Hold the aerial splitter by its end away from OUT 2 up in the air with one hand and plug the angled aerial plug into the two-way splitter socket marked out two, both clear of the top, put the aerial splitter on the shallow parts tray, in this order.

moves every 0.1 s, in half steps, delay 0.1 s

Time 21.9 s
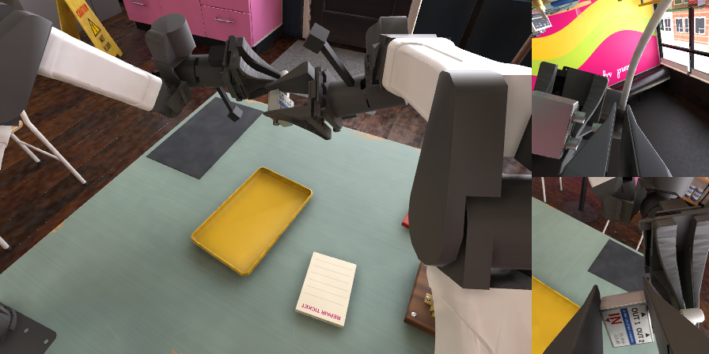C547 R497569367412537529510454588044 L509575390599492487507451587009

hold
hold
hold
hold
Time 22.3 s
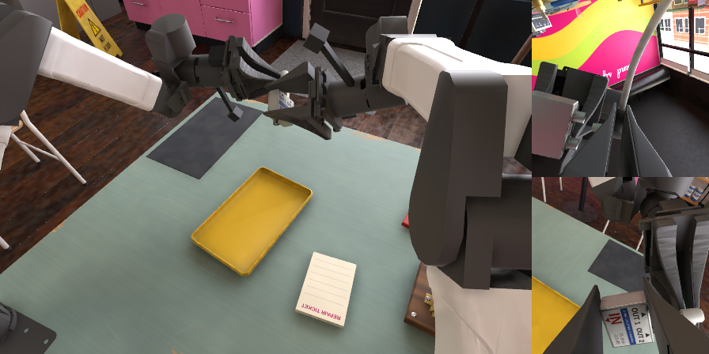C547 R497569367412537529510454588044 L509575390599492487507451587009

hold
hold
hold
hold
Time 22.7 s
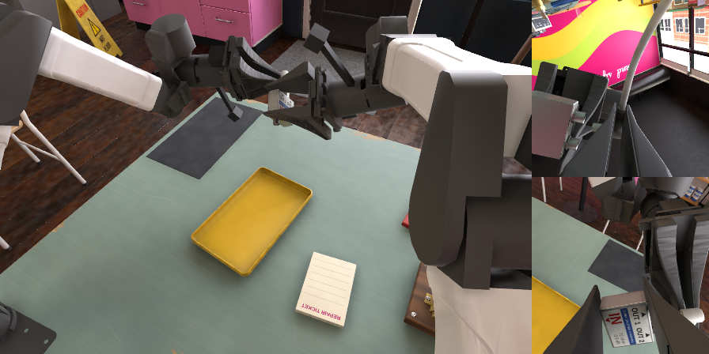C547 R497569367412537529510454588044 L509575390599492487507451587009

hold
hold
hold
hold
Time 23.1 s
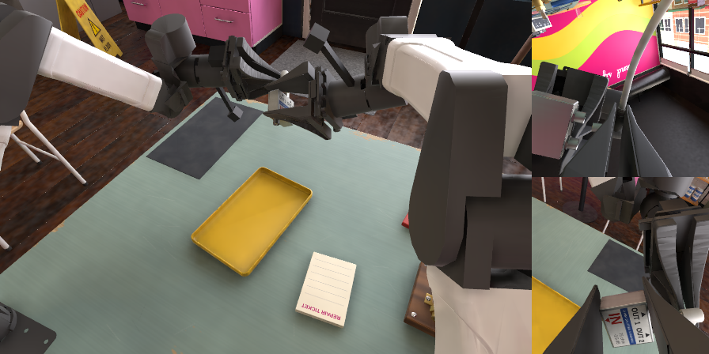C547 R497569367412537529510454588044 L509575390599492487507451587009

hold
hold
hold
hold
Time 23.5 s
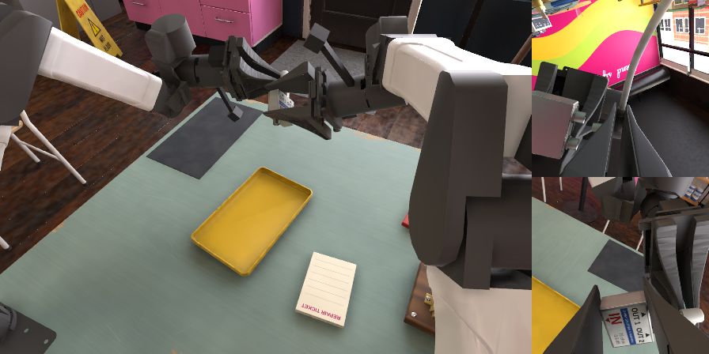C547 R497569367412537529510454588044 L509575390599492487507451587009

hold
hold
hold
hold
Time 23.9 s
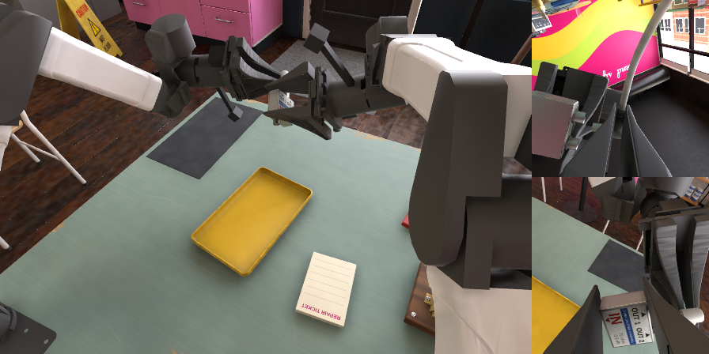C547 R497569367412537529510454588044 L509575390599492487507451587009

hold
hold
hold
hold
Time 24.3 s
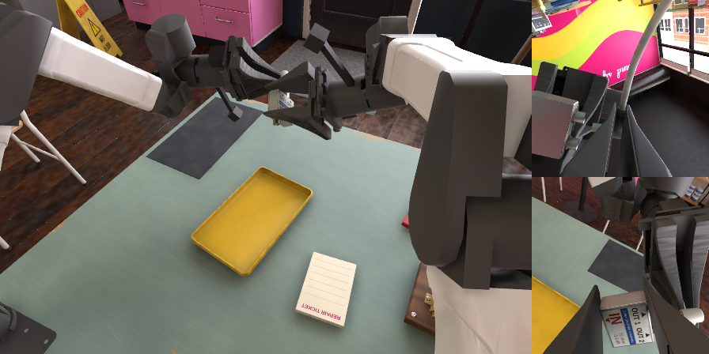C547 R497569367412537529510454588044 L509575390599492487507451587009

hold
L504504499505496496500
L506508500509492494500
L504506499509492494500
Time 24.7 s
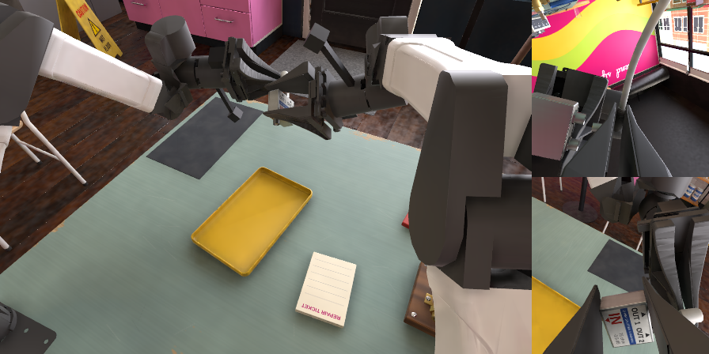C547 R497569367412537529510454588044 L509575390599491489505450586009

L500502496
hold
hold
hold
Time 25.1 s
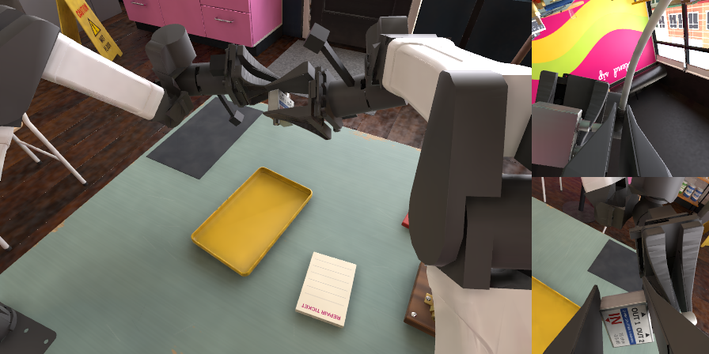C547 R497569367412537529510454588044 L509576389599490491503448585009

hold
hold
hold
hold
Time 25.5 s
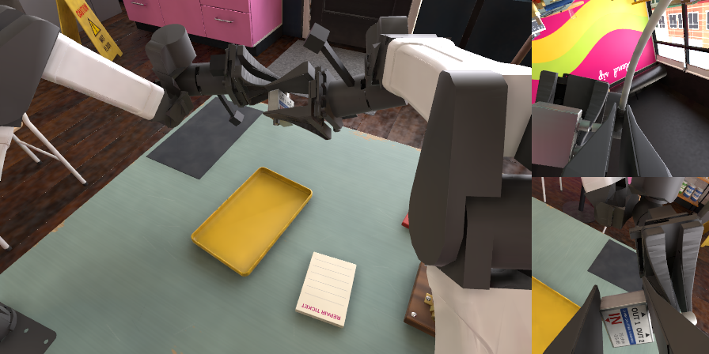C547 R497569367412537529510454588044 L509577389599490491503448585009

hold
hold
hold
hold
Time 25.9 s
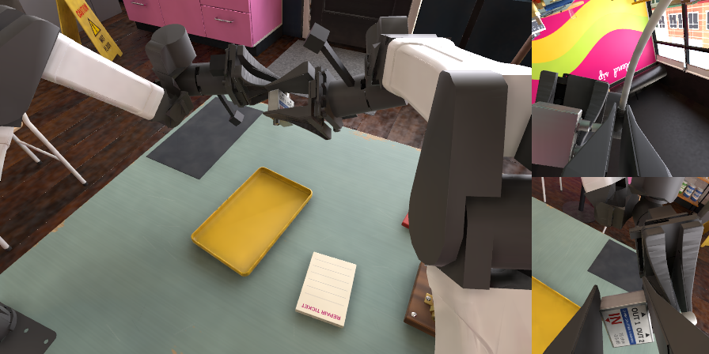C547 R497569367412537529510454588044 L509577389599490491503448585009

hold
hold
hold
hold
L503496497
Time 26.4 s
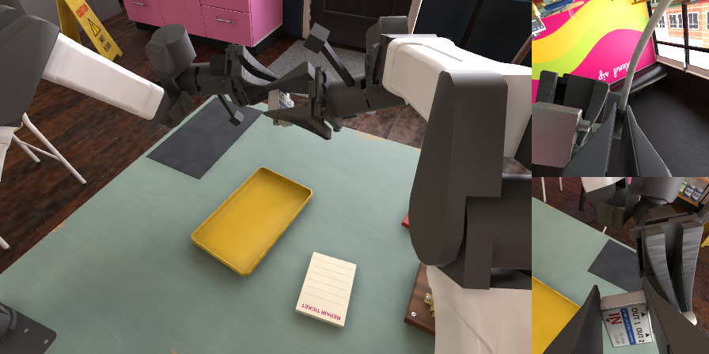C547 R497569367412537529510454588044 L509577389599490491503448585009

L504496494
L503498492
L501498491
L501498491
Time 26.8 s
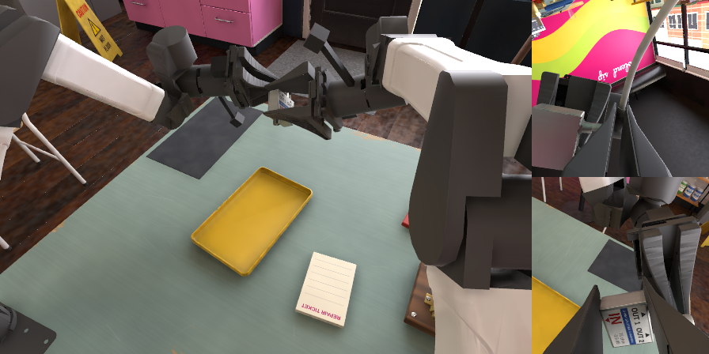C547 R497569367412537529510454588044 L510577389599490491502448585009

hold
hold
L502496493
L501494491
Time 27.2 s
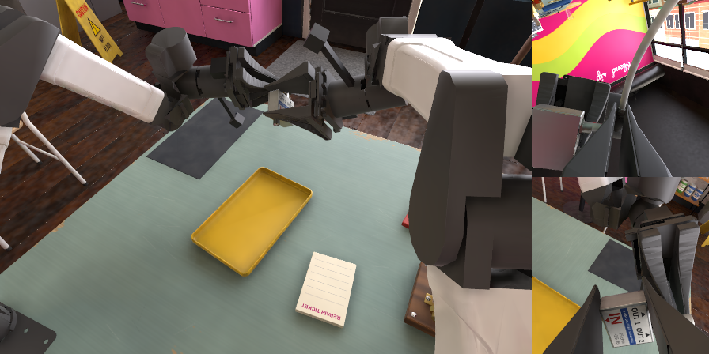C547 R497569367412537529510454588044 L510577388599490492501448585009

hold
hold
hold
R501488508511500500500 L503510475497512503500
R504480516519500499500 L505522457492520507500
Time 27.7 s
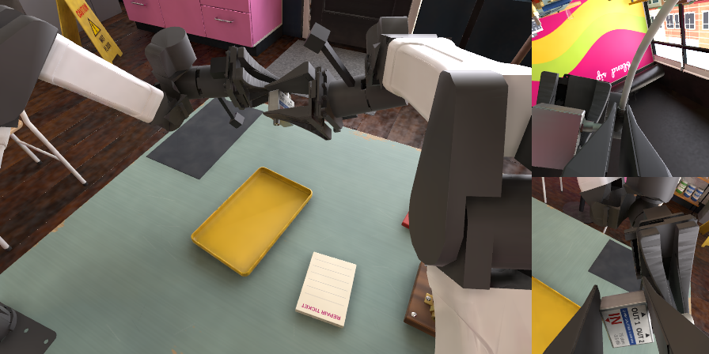C547 R497568367412537529510454588044 L510577388599490492502448585009

R506472521528500500500 L505532442489528511500
R506462526536498499500 L503544426486536514500
R509454533546498497500 L501554409481546518500
R510448537554500496500 L499562395478552521500
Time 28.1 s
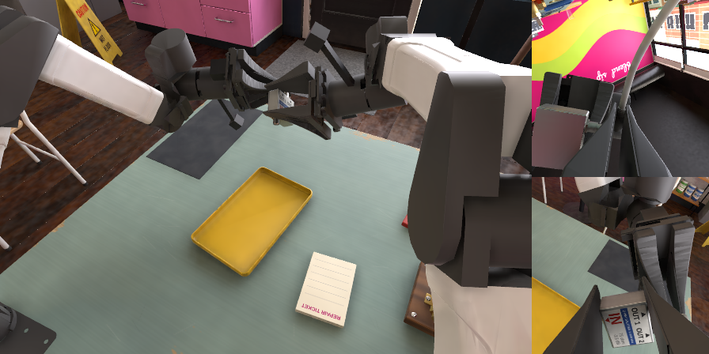C547 R497568368412537529510454588044 L510578386599490491503449586009

R509446535556500495500 L499564393477554524500
R511450532554500496500 L497562400
R508458527543500496500 L499548421481542518500
R504470520532500498500 L500532444487528511500
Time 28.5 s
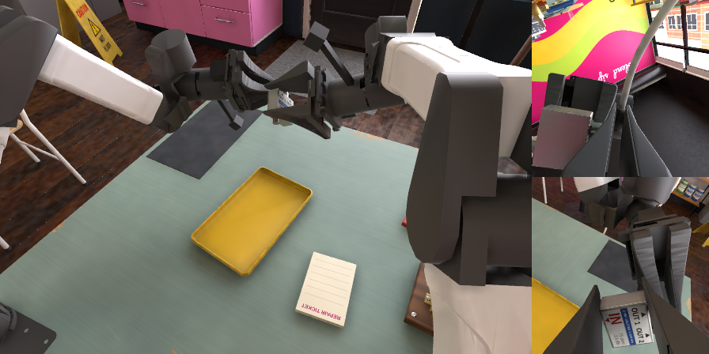C547 R497568368412536530510453588044 L510578385599491489504448586009

R503480512521498498500 L499518466492518507500
R502490506513498499500 L500502485496508501500
R499498498501500502500 L498488505501498497500
R498506494493500503500 L497478520504490494500
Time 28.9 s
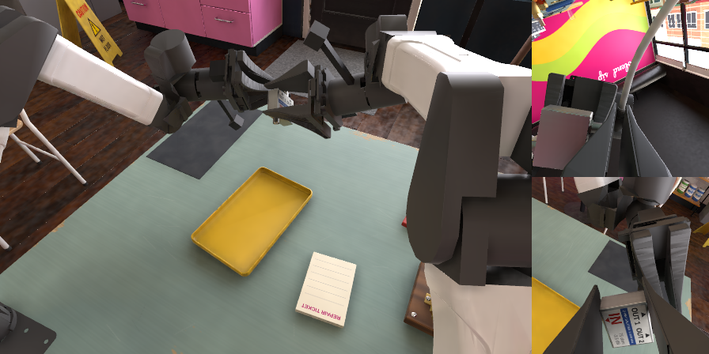C547 R497568367412537528509454588044 L509577387599490491502447585009

R497504497496500501500 L498484512503496497500
R501498502502500499500 L503494497499502498500
R503498503 L503496492500504500500
hold
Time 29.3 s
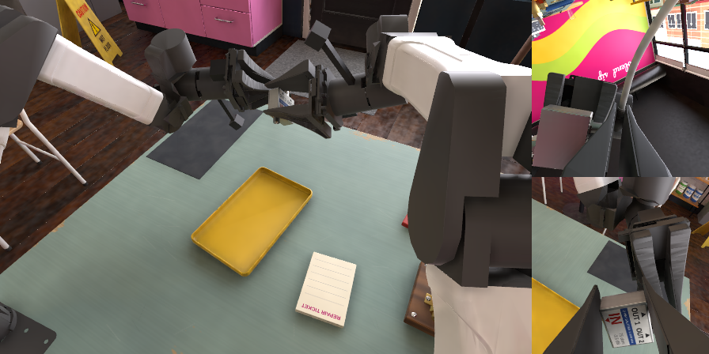C547 R497568367411536529510454588044 L509577387599490492502448585009

hold
L499496498501502497516
hold
hold
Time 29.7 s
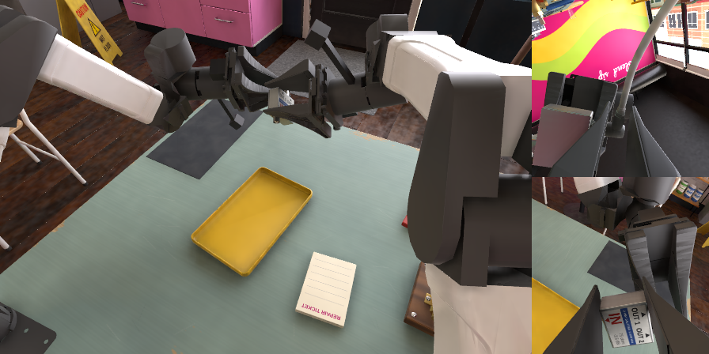C547 R497568367411537528510455589044 L509577387599489491502447585025

L501500497500500500500
L499500498
L484500502
L469498508
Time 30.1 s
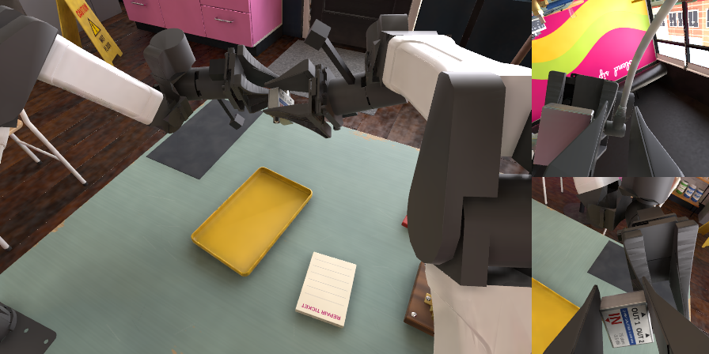C547 R497568367411537528510455589044 L508577387599489491502447585025

L453498538
R497502499 L445498569
R489518489499502492500 L460498578
R482536477493504483500 L482502569
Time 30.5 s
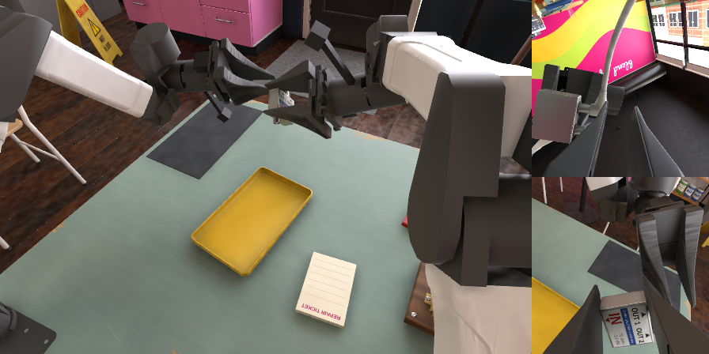C547 R496568367412537529510455589044 L501576395599489491502447585025

R475554463487506473500 L494502545
R470566456484506465500
R472568455483506464500 L500500504
R474566456482506464500
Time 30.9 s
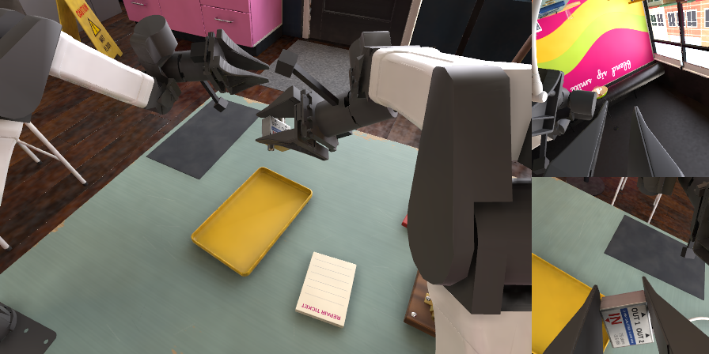C547 R491581360424559527505463593044 L499576403599489491502447585025

R476562462481506462500
R480558465480508461500
R482554471480508461500
R485554472479508463500
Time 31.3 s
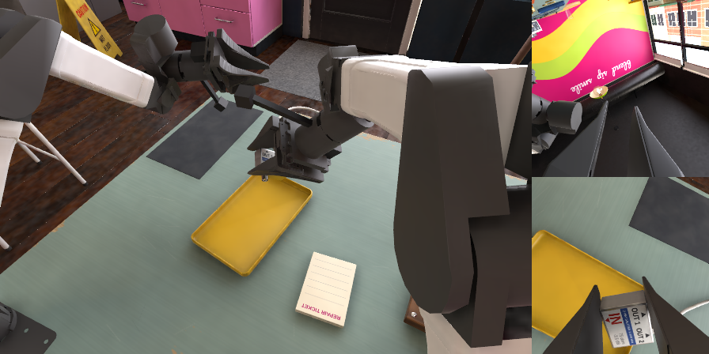C547 R487593353443579522501474596044 L499576403599489491502447585025

R489550477479508463500
R491546478478510461500
R495544481476510462500
R497544482476510460500
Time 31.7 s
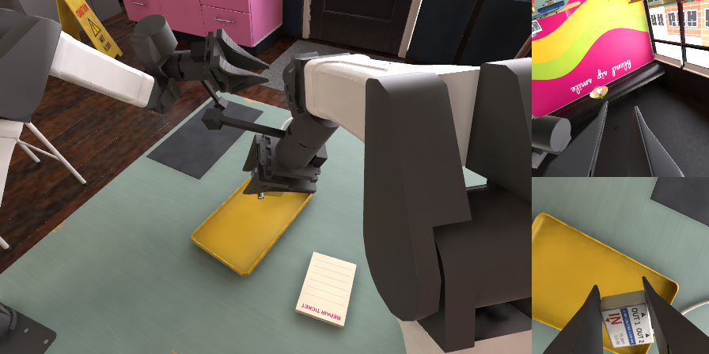C547 R485601350464592515501484599044 L499576403599489491502447585025

R499542481473510459500
R505540481473510459500
R508538477475510465500
R510538477478510472500
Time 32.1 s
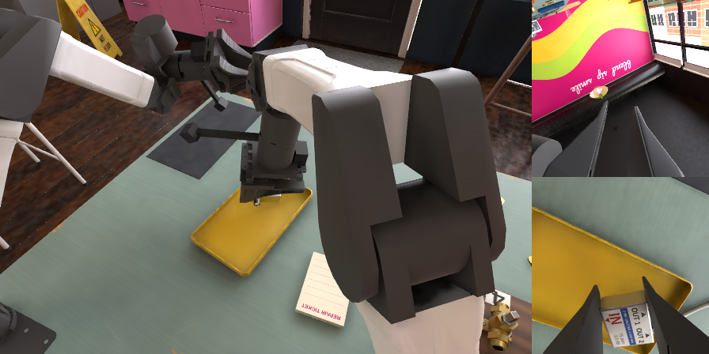C547 R484607350487599507503493600044 L499576403599489491502447585025

R509544475480508482500
R511548472
R511540472484506493500
R510532470
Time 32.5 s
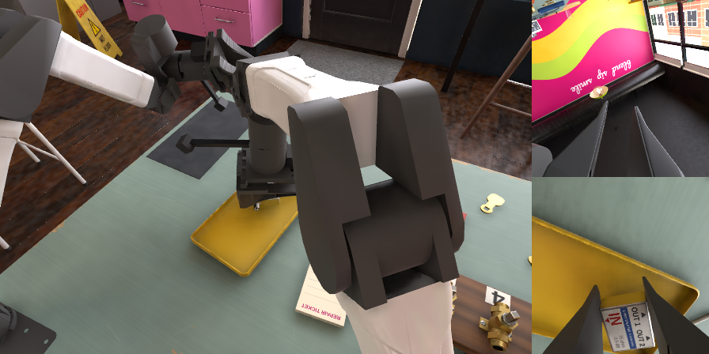C547 R484612351493600507504494600044 L499576403599489491502447585025

hold
hold
R513516467
hold
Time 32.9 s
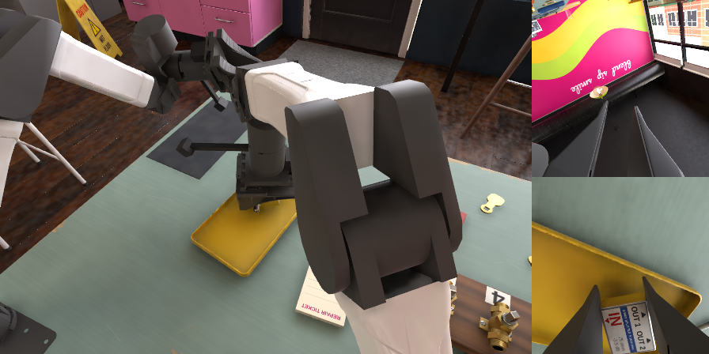C547 R484613351493600507504493600044 L499576403599489491502447585025

hold
hold
R514498464
R512480459481502497500
R507458448483496500500
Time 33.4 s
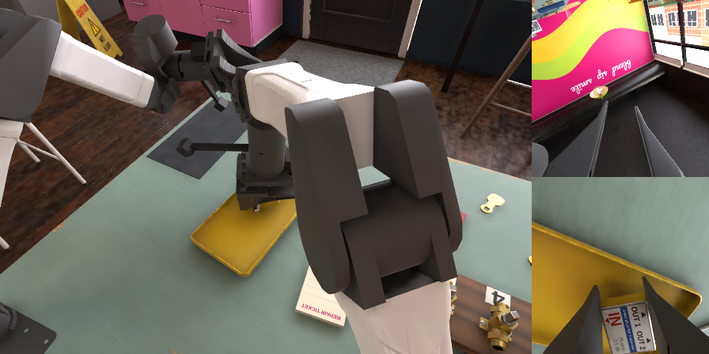C547 R484613351493600507504494600044 L499576403599489491502447585025

R501440442487490505500
R496432429491484510500
R493432417494482511500
R490438409495482510500
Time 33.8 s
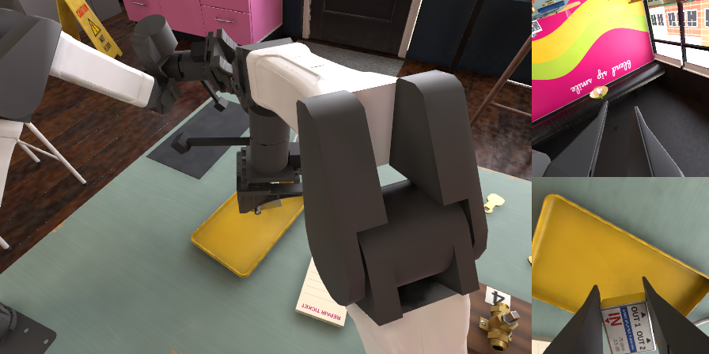C547 R484604342490600500497500600044 L499576403599489491502447585025

R487442406495484510500
R486448404497484510500
R486452404497486510500
R485454403498486507500
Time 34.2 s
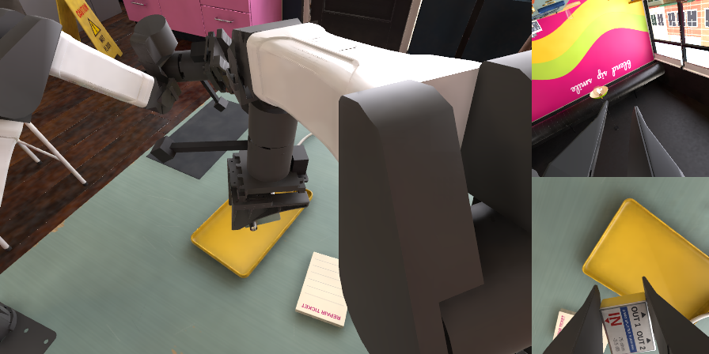C547 R482592323484599496486501599044 L499576403599489491502447585025

R482458404498488507500
R482462410498488507500
R484468416498490507500
R488472425498492505500
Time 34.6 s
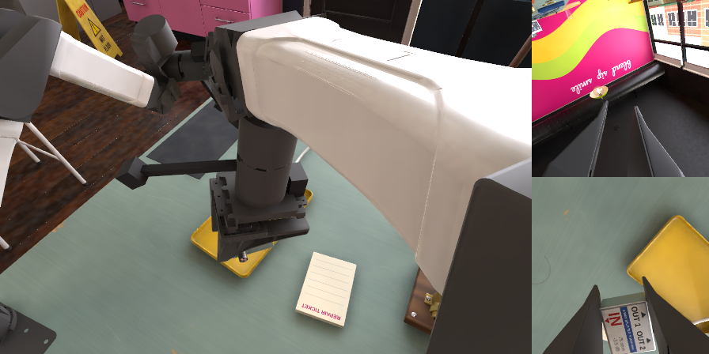C547 R479584306480598494478501597044 L499576403599489491502447585025

R490476431498494505500
R490480442500494504500
R492486454
R495492472499498503500
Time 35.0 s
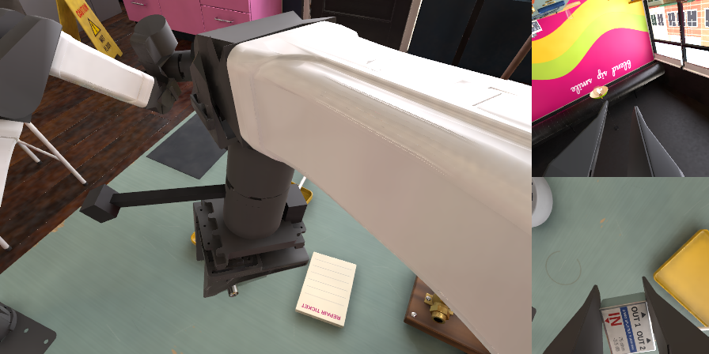C547 R477580295478597493474501596044 L499576403599489491502447585025

hold
hold
R497496497
hold
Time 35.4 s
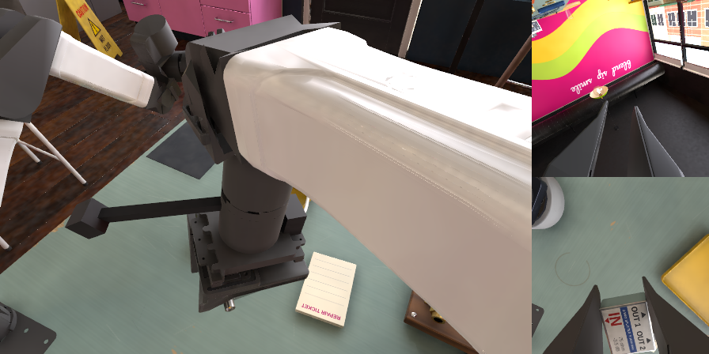C547 R477580293478597493473501596044 L499576403599489491502447585025

hold
hold
R501504525
R506512554499498503500
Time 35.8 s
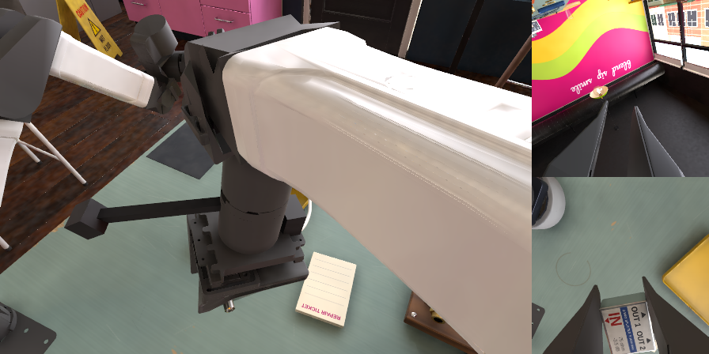C547 R477580292478597493473501596044 L499576403599489491502447585025

R513524583
R519536602
R519546613501496502500
R514554613
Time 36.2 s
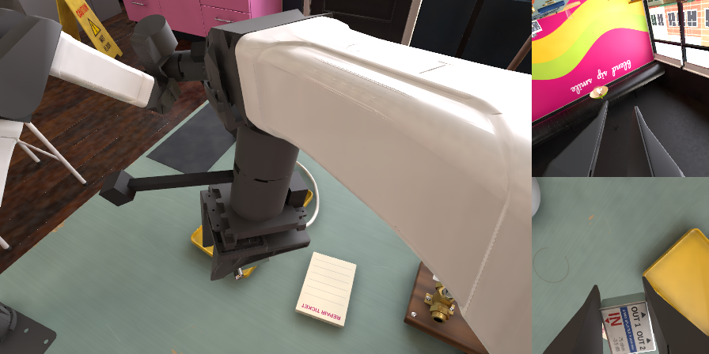C547 R479584306477597492473502596044 L499576403599489491502447585025

R512566611503496503500
R505578601503496503500
R498582578501494502500
R489580554501494502500
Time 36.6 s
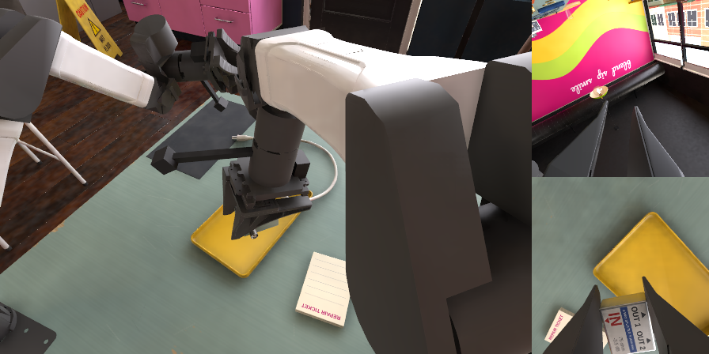C547 R482598328477597492470501596044 L499576403599489491502447585025

R482570531
R478556515
R476542505
R476532499
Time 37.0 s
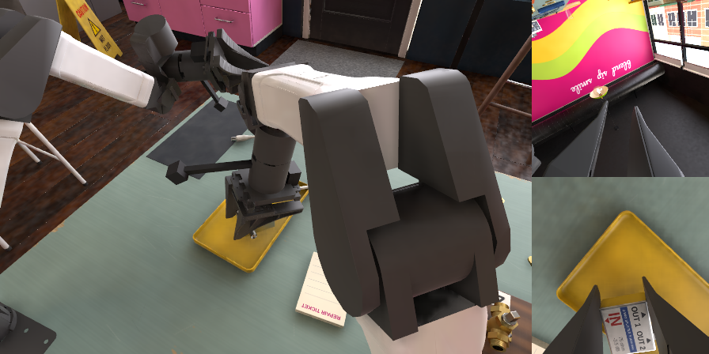C547 R479609333477597491469501595044 L499576403599489491502447585025

R480520497501498502500
R485512495
R492508497501498502500
R495508498
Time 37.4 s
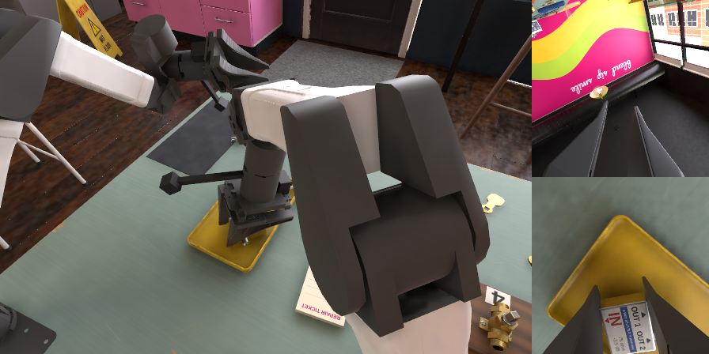C547 R476613332476597492468500595044 L499576403599489491502447585025

hold
hold
R497504499
R497502499500498500511
R497502499
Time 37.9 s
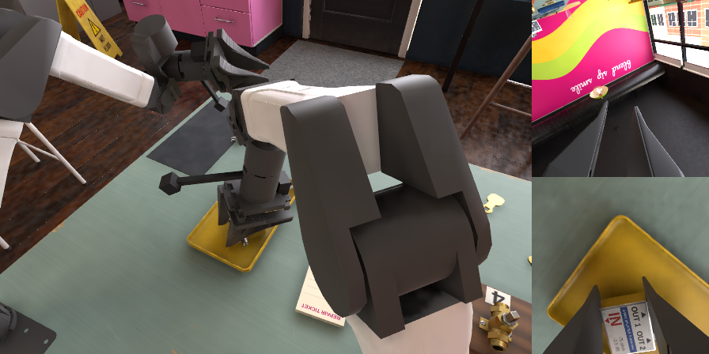C547 R475613332476597492468500595055 L499576403599489491502447585025

hold
hold
R499500498
R497486497
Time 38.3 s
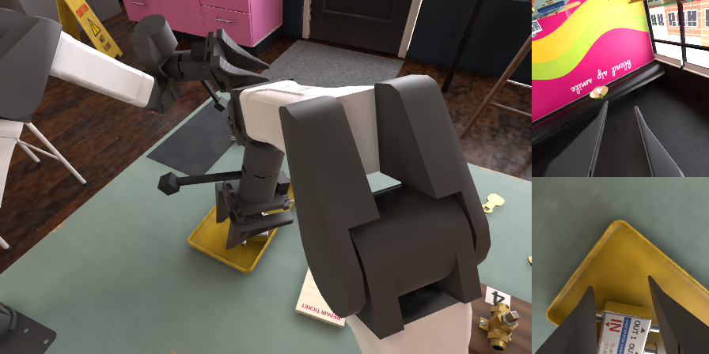C547 R475613332476597492468500595055 L499576403599489491502447585025

R495464493500500500520 L499504498498502501540
R499432481500500500500 L499504498498502501540
R506408465 L501502497500500500540
R516414453 L500500500500500500526
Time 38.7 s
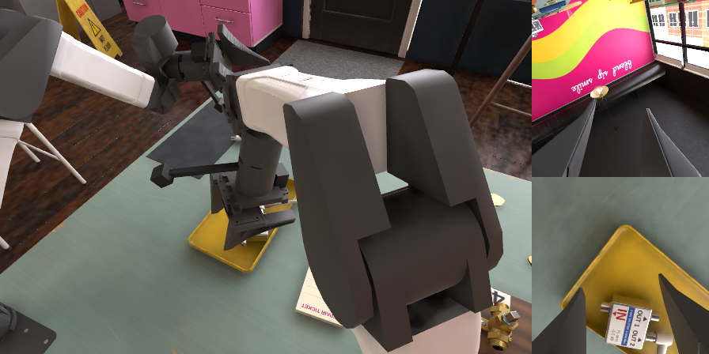C547 R475602329476597492468500595075 L499576402599489491502447585065

R524438452
R518468465
R509486484
hold
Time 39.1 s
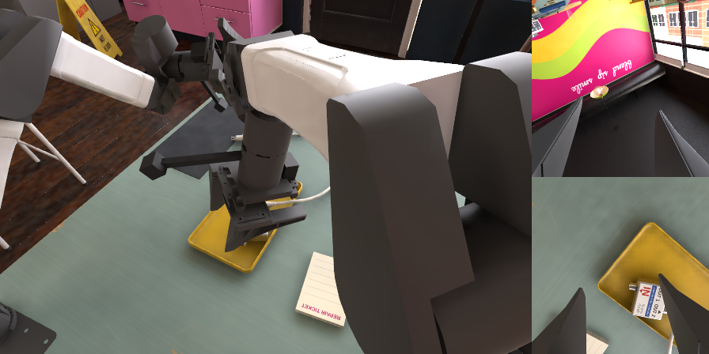C547 R478595323476597492468500595075 L499576402599489491502447585074

hold
hold
hold
hold
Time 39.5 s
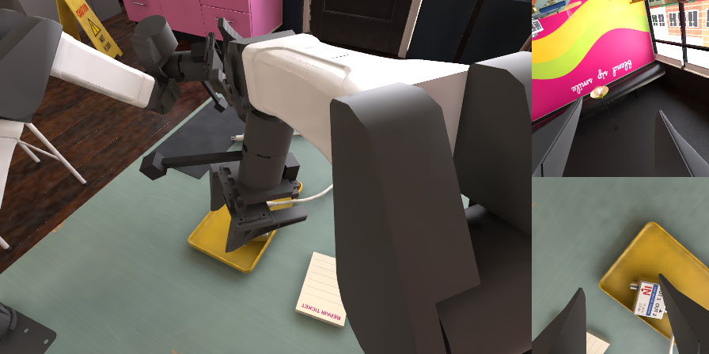C547 R479594322476597492468500595075 L499576402599489491502447585074

hold
hold
hold
hold
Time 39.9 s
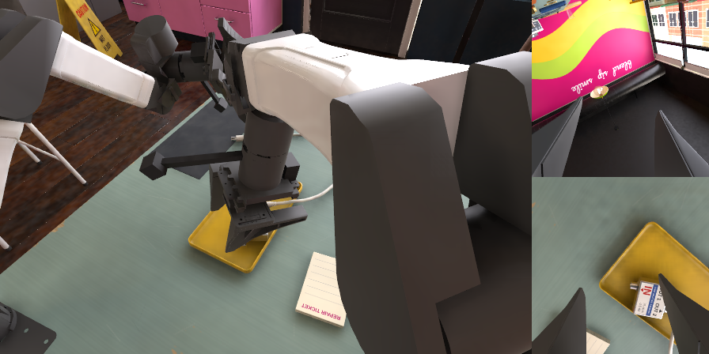C547 R479594322476597492468500595075 L499576402599489491502447585074

done
